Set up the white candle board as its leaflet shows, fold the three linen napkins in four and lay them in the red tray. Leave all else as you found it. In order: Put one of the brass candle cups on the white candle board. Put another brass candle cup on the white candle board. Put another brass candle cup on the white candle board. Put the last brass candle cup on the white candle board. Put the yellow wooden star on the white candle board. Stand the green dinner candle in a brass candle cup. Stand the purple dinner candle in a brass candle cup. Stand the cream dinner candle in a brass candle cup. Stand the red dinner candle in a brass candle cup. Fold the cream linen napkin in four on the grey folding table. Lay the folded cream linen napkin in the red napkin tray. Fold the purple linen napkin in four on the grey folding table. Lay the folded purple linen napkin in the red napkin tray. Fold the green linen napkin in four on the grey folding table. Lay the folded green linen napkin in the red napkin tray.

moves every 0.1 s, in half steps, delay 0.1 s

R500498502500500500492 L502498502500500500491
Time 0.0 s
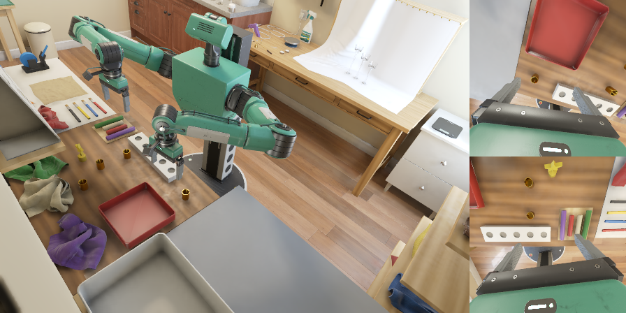C542 R404675500501600500418501558110e352634577 L466688430501600500419500558110e558645435

R504508496500502500500 L506504504500502500500
R509522489500504500483 L514514507500504500483
R516542477500508500500 L525528510500508500500
R521558465500512500482 L537538513500512500481
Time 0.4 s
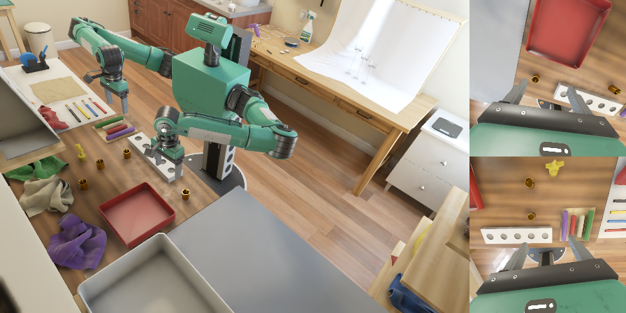C542 R405679498501600500420501559085e352635575 L468690431501600500420500560084e559646435

R523568460500514502500 L543544515500512500500
R525574458500514502486e512520447 L545548515500514502488
R523576460500512500500e512522451 L543550515500514502500
R519578465498512500500e509532455 L537556515500510500500
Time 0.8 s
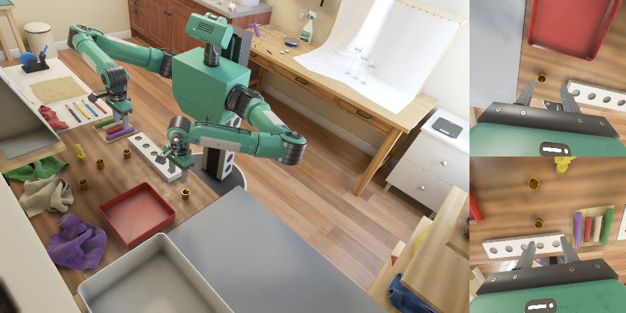C542 R410695489500600501426500567052e354639565 L477700434500600500427500568052e569651436

R512576479498508500500e505534466 L523556510500506500500
R507570492 L510550507500504500500
R502554500 L502538504
R500536502 L500526502
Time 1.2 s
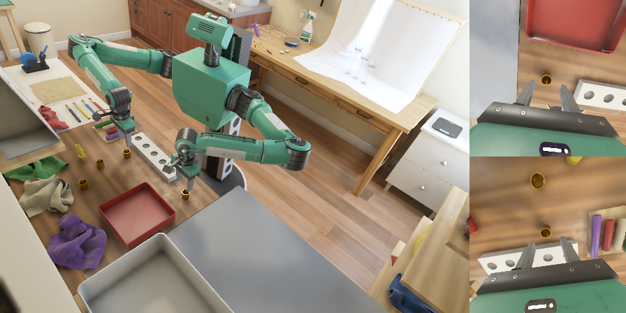C542 R412711484500600500429500571052e355645557 L481712435500600500430499571052e575657437

R500520502 L500514502
hold
hold
L500498502
hold
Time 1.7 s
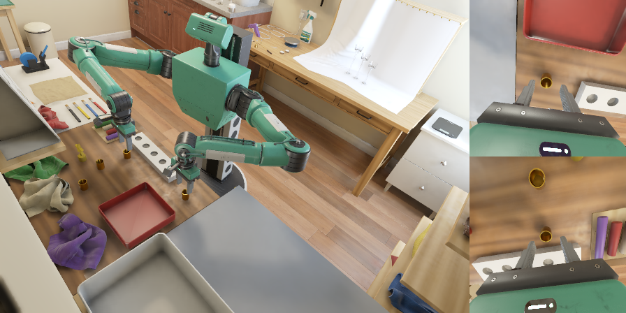C542 R412715484500600500429500571052e354648557 L481715435500600500430499571052e575659436

hold
R498496504 L500496504
hold
R500498504
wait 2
R502506500 L502506504500500500497
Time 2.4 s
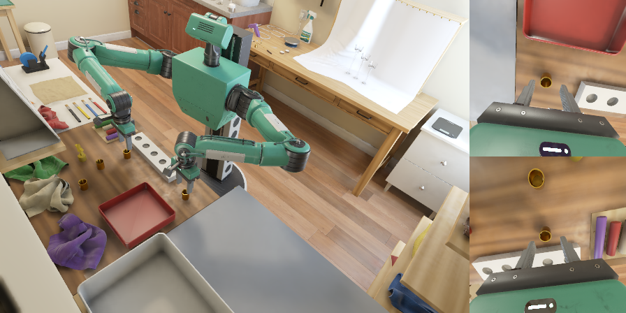C542 R412715485500600500429500571052e354648557 L481715436500600500430499571052e575659436

R502516498500500500496 L504516504500500500495
R502528498 L508528503e502506500
R502534496 L508534505
R502534498 L506532504
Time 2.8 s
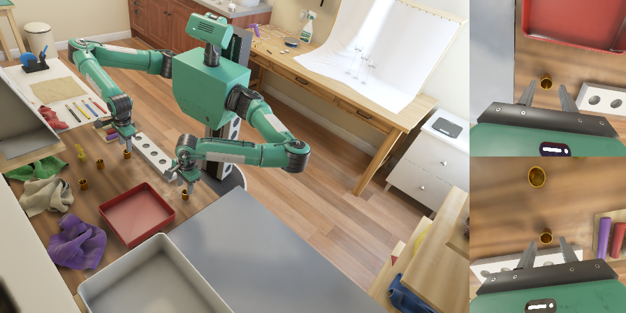C542 R412719484500600500429500571048e354650556 L482719436500600501430499571047e575660436

R502530500 L502530502
R500522502 L502522502
R500514502500502500497 L500514504
R500504504500502500497 L500504502498500500500
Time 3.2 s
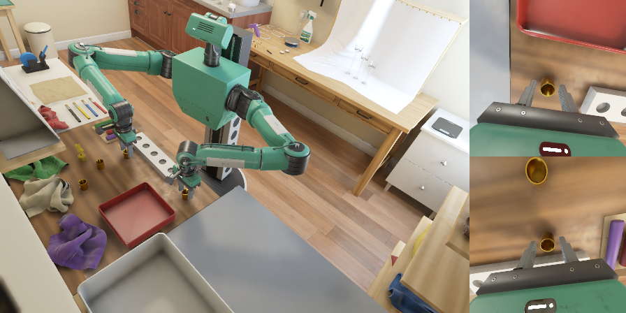C542 R413726483500600500429500571048e354654554 L483726436500600501430499571047e576663436

R500500502 L500500502
R500498502
hold
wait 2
R500498502500500500494 L500498502500500500494
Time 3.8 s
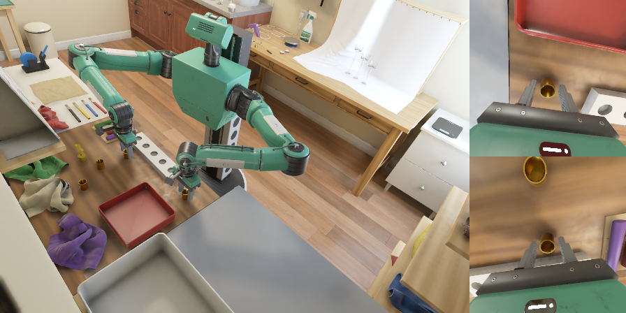C542 R413727483500600500430500571045e354654554 L483727436500600500430500571047e576663436

hold
R500498502498500500494 L500498502500500500494
hold
R500498502500500500494 L500498502500500500494
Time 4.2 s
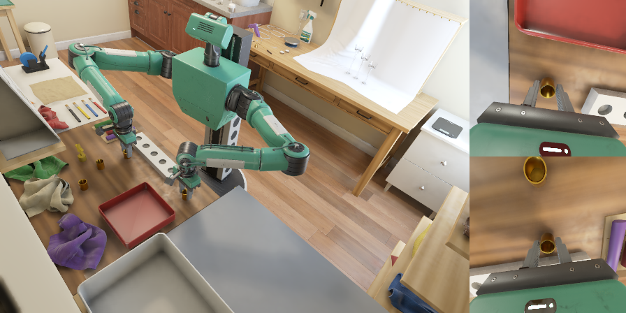C542 R413727483500600500430500571033e354654554 L483727436500600500430500571035e576663436

hold
R500500502500500500494 L500498502500500500494
hold
L500498502500500500494
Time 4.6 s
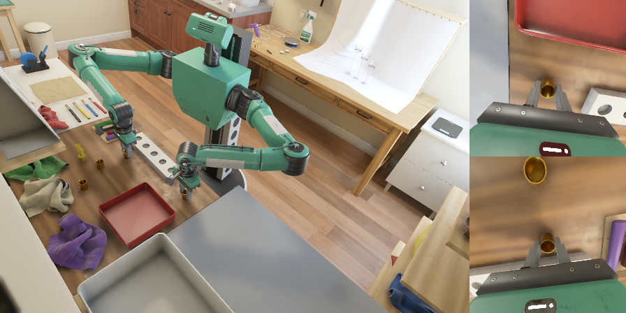C542 R413727483500600500430500571029e354654554 L483727436500600500430500571029e576663436

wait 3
R500488502 L500484502
R500474502e504486500 L500468502
R500458504e504476504 L500450504
R502450506e504474506 L497440510
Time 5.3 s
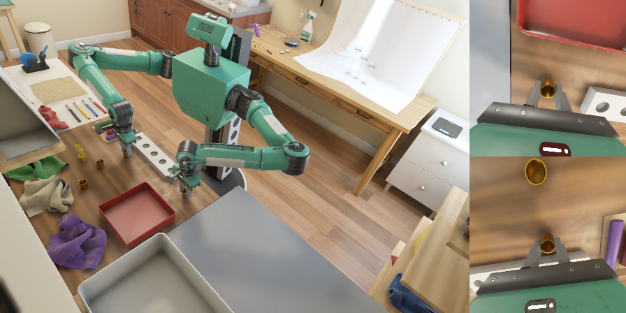C542 R412724483500600500430500571029e354653555 L483724436500600500430500571029e576662436

R503448516 L486444525
R506454527 L475458540
R509468541 L466474552e461478491
R510484553 L463490559e455478491
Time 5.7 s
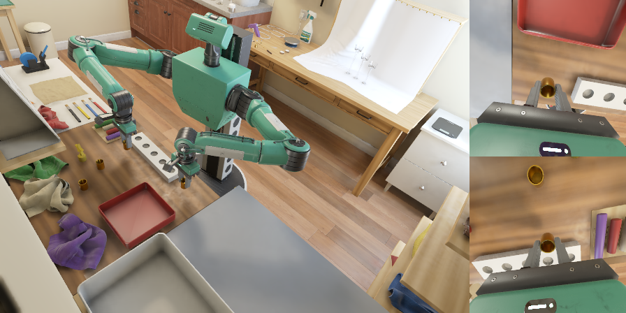C542 R413714486500600500430500571029e354647558 L480713441500600500430500571029e573658436

R514494557 L461496561
R514496557 L461496561
R514498557 L463498561
R514500555 L463500559
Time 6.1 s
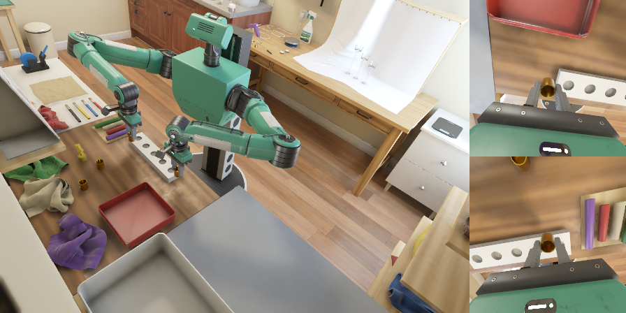C542 R416712498500600500430500571029e351646564 L472712454500600500430500571029e563654434

R512504549e495496520 L468502552
R509508539 L475506542
R506512521 L486512523
R504514506 L495514508
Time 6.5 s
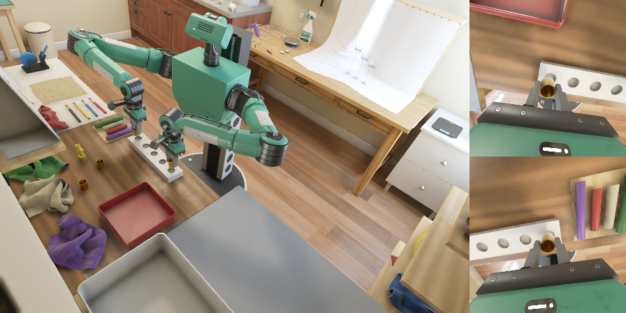C542 R419713508500600500430500571029e350645569 L465713465500600500430500571029e552652433

L502510502
hold
R500498502
hold
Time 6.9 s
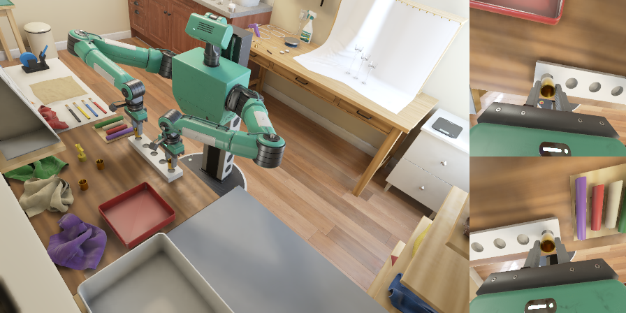C542 R419715509500600500430500571029e349646569 L464715466500600500430500571029e551653432

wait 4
R502498502
hold
hold
hold
R502500502 L500500500
R502504502 L500502500
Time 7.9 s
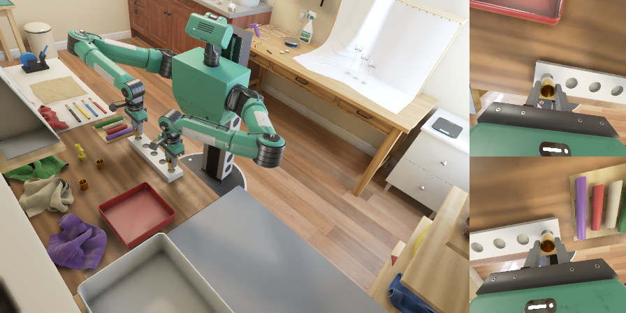C542 R419715509500600500430500571029e349646569 L464715466500600500430500571029e551653432

R502506500 L502506502
R502508500 L502508502
R500508502 L502508500
R500508502 L502508500
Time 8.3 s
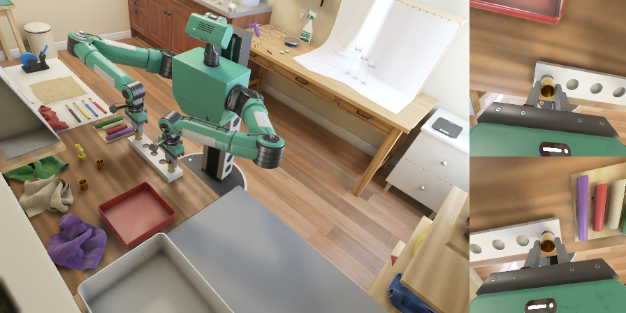C542 R419717509500600500430500571029e349647568 L465717465500600500430500571029e551654432

R500508502 L502510502
R502510502 L502510502
R502508502 L502508502
R502508502 L502508502
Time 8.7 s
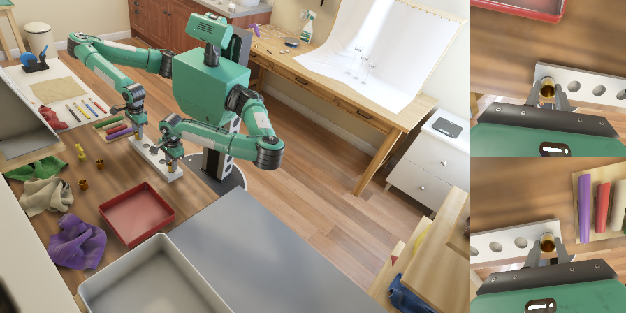C542 R419720509500600500430500571029e349649568 L465720465500600500430500571029e551656432

R500508502 L500508502
R500510502 L500508502e496500500
R502510500 L500508502e496500500
R502508502 L502508502e498502500
